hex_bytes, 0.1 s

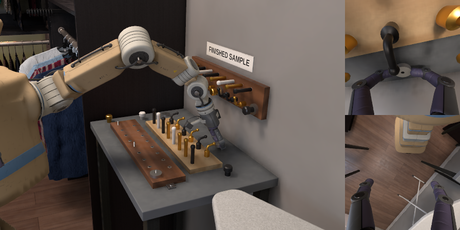R -360 318 514, 0 100 0, 59 0 81, 126, tips 0 -74 146, 0 74 147. L 175 549 1116, 38 92 8, -21 0 98, 29, tips 0 23 129, 0 -22 130. Base. Camera 1423, 0 36 93, 100 -1 0

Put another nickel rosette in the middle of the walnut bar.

80080080080080080000080080080080080080080280D6FA8618008E7E26800800800800800800800800800
